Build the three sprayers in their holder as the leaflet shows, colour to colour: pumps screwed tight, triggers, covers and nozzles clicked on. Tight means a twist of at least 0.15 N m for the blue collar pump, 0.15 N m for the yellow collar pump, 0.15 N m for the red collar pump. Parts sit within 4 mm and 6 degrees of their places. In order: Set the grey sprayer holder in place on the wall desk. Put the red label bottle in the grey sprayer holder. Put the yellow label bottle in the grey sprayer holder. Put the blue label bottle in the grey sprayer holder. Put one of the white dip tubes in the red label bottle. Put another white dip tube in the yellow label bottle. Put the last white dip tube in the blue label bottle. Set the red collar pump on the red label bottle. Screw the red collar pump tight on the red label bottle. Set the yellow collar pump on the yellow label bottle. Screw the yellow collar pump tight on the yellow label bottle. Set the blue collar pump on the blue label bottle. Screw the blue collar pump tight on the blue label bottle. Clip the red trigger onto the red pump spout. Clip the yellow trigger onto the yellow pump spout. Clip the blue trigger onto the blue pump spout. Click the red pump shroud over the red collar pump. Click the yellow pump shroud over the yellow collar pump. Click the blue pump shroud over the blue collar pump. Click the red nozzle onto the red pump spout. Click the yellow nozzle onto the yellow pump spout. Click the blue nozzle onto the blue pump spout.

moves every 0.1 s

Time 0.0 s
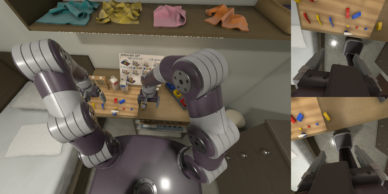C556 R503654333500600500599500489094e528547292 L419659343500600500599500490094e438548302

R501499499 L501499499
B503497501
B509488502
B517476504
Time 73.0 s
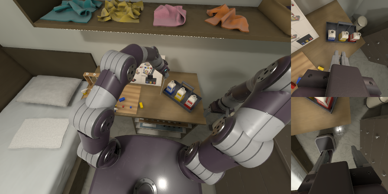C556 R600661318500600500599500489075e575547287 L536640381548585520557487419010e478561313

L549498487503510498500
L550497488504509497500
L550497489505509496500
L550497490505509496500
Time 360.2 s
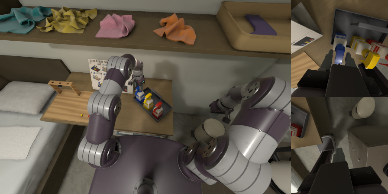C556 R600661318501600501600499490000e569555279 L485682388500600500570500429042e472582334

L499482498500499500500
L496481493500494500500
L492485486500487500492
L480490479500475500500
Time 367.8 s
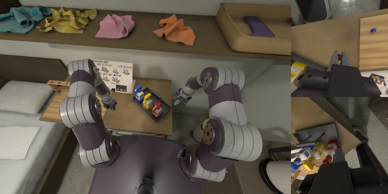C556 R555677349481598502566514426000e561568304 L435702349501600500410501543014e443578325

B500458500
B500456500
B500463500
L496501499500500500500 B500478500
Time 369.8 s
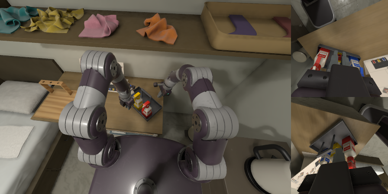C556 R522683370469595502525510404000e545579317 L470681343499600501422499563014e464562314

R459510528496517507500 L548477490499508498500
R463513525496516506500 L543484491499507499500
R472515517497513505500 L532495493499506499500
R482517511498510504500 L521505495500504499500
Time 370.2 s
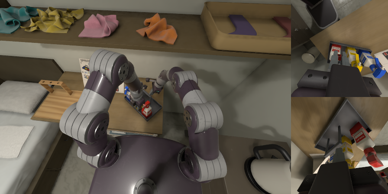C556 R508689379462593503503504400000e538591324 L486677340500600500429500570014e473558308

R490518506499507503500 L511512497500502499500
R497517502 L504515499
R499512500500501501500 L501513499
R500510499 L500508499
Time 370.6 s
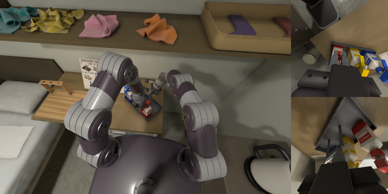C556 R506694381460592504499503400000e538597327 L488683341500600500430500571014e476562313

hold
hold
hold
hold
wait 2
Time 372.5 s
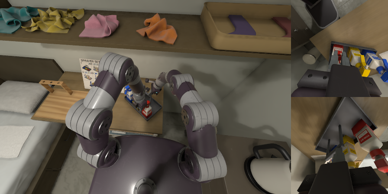C556 R506694381460592504499504400000e538597327 L489683342500600500430500572014e477563314

L504500504
L503500504
L503500504
L503501503
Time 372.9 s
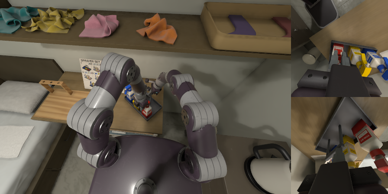C556 R506694381460592504499504400000e538597327 L490683343499600500431499572014e478564314

L502501503
L502501503
L503501503
L503500503
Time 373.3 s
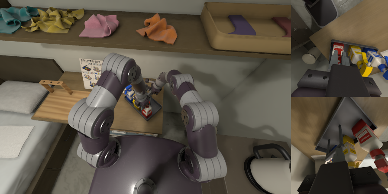C556 R506694381460592504499504400000e538597327 L492683344499600500431499572014e479565315

L503500504
L503500504
L503500503
L503500504
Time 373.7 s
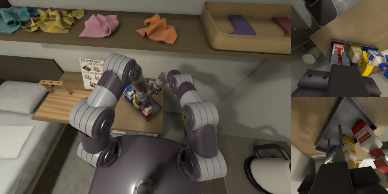C556 R506694381460592504499504400000e538597328 L493683345499600500431499572014e479565315

L503501504
L503501504
L504501504
L505501505
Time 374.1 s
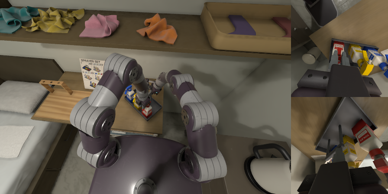C556 R507694381461592504499504400000e538597328 L494683346499600499430499572014e480565316

L505501506
L505502506
L506502507
L507502507
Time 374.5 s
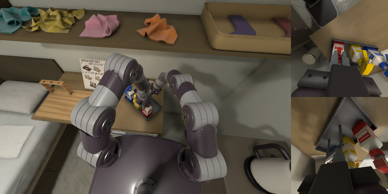C556 R507694382461592504499504400000e539597328 L494683346498600499431500572014e481565316

R501501502500500500500 L501501502500500500500
L501501502501500499500
hold
L502501502
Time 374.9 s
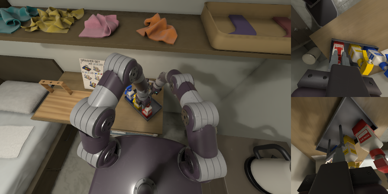C556 R507694381461592504499504400000e538597327 L494683345498600499431500572014e480565315

hold
hold
L500502500502500499500
L498502498
hold
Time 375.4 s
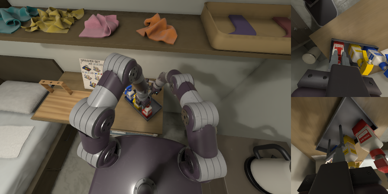C556 R507694381461592504499504400000e538597327 L493683345499600500431499572014e479565314

L499501499
hold
hold
L500501500500500500520
hold
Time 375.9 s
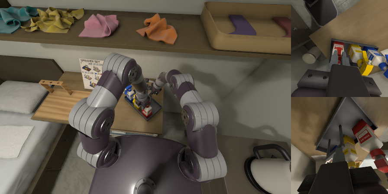C556 R507694381461592504499504400000e538597327 L493683345499600500431499572016e479565314

hold
hold
R501499500 L500497499
R501490500 L500488499
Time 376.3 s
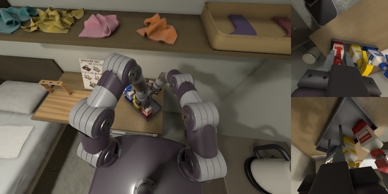C556 R507694381461592504499504400000e538597326 L493683345499600500431499572034e479564314

R501478499500499500500 L499478499
R507473493502495499500 L494475498500499500500
R515474487504491497500 L486479497500497500500
R529477478505485495500 L471486498500494500500
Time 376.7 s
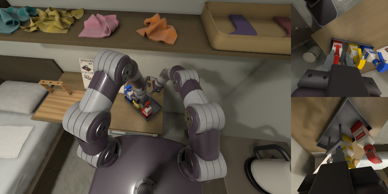C556 R510684378462592504506507400000e540587323 L490674344500600501429499571034e475558308

R542479470506480493500 L457493500500493500500
R550482465506478492500 L446499500500492500500
R553485462506477492500 L440504500500491501500
R554487461505477492500 L438507499500490501500
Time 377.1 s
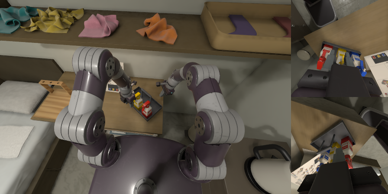C556 R531676364471596504537516409000e549572313 L467673345501600501421500561034e462555308

R554488460504476492500 L438508499500490501500
R554489460504476492500 L437509500500490501500
R554489460503476492500 L439508500500491501500
R555489461502476492500 L449505499500492502500
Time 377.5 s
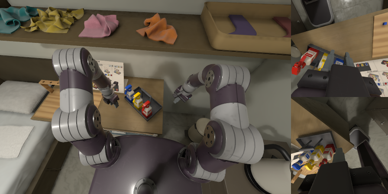C556 R555671348480598503568516429000e558563301 L440676344502600500413501549034e446558311

R555490461502476492500 L462503499500494502500
R555490460501476492500 L479501499
R555489460501475491500
R555489460500475491500
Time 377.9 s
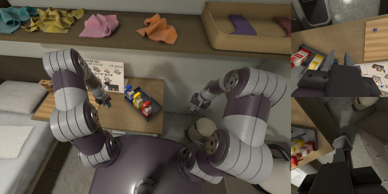C556 R579666331490600502591510459000e566557289 L430677344500600500410500544034e440559311

R553489462499477492500
R544490468499481494500
R533492476499485495500
R518495486499491496500
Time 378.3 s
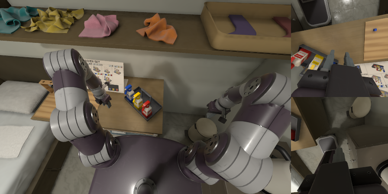C556 R598662318498600501599502487000e570554281 L429677344500600500410500544034e440559311

R506498495
hold
hold
hold
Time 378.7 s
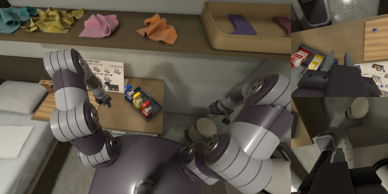C556 R600662317500600500599500490000e571554281 L430677344500600500410500544034e441559311

hold
hold
R499499499 L499499497
hold
hold
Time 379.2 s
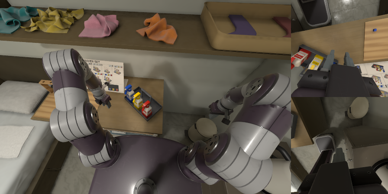C556 R599662317500600500599500490000e570554281 L429677344500600500410500544034e440559311

hold
B500503500
B501515500
B502530501
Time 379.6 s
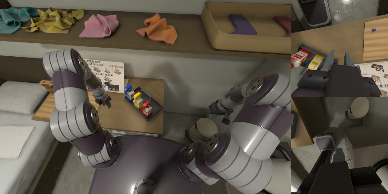C556 R598663317500600500599500490000e568554281 L428677344499600500410499544034e438559311

B502542501
B502549501
B503550501
B502542500
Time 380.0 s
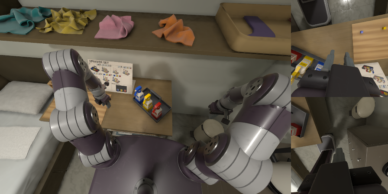C556 R600662317501600500600499490000e572553281 L430677344500600500410500544034e442559311

B501529500
B501513500
hold
hold
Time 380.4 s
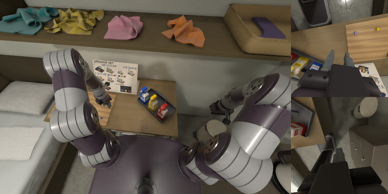C556 R601662317501600500599499490000e573554281 L431677344500600500410500544034e443559311

hold
hold
hold
hold
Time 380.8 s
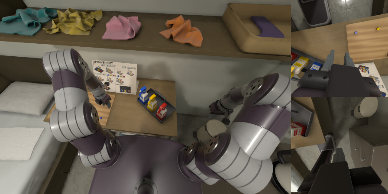C556 R600662317500600500599500490000e571554281 L429677344500600500410500544034e441559311

hold
hold
L487507499500498500500
L471515499500496500500
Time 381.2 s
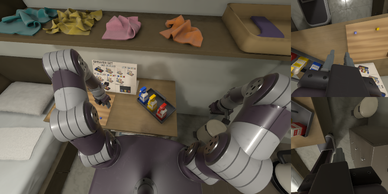C556 R599662317500600500599500490000e570554281 L428677344500600500410500544034e438560312

L458521500500494500500
L450525500500492500500
L446526500501491500500
L446525499501492501500
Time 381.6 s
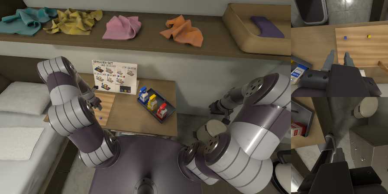C556 R600662317500600500599500490000e571554281 L407689344501600500406501533034e424571315

L446525499500492501500
L446525499500492501500
L446527499501492502500
L448529500501492502500
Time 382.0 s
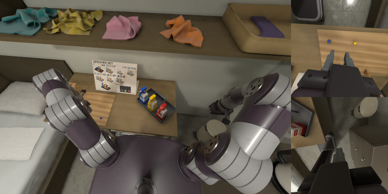C556 R600662317500600500599500490000e571554281 L383701344501600500402501522034e409585315

L455531499500492501500
L464531499500493501500
L478525499501495502500
L490518499501497502500
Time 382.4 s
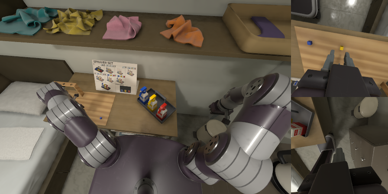C556 R600662317500600500599500490000e571554281 L368714343501600500401501512034e400602315

L497510499
L500504499
hold
hold
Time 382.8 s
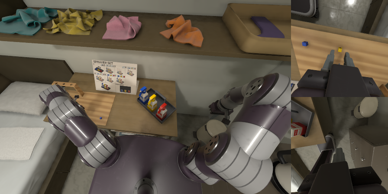C556 R600662317500600500599500490000e571554281 L367717343500600500401500511034e399605315

hold
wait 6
L500505499500499500500
L499511498
L499517498500499500500
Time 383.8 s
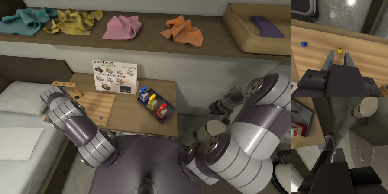C556 R600662317500600500599500490000e571554281 L366720343500600500401500510034e399608315

L499520498
L499519498
L500514499
L501508499
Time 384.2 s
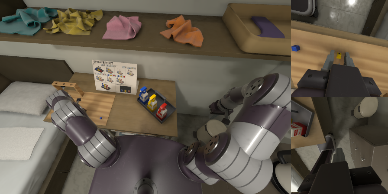C556 R600662317500600500599500490000e571554281 L366729343500600500400500509034e399616315

L501504499
hold
hold
hold
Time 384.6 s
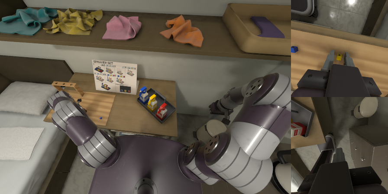C556 R600662317500600500599500490000e571554281 L366730343500600500400500509034e399617315

L500499499500500500467
hold
hold
hold
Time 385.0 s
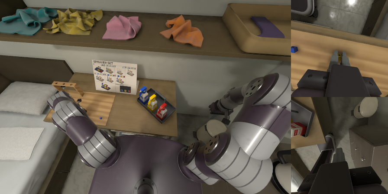C556 R600662317500600500599500490000e571554281 L366730343500600500400500509014e399618315

R497501502500501501500 L501492499
R490504508500503502500 L501481499
R483508515500505503500 L506474500500501500500
R478510521501507504500 L516473500500503500500
